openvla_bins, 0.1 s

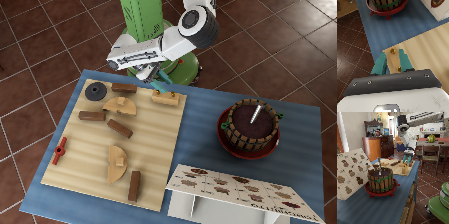R -10 -104 1071, 67 60 42, -46 79 -39, 36. Base. Camera 1014, -5 -47 -88

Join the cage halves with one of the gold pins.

132 131 130 128 128 128 98 128 128 128
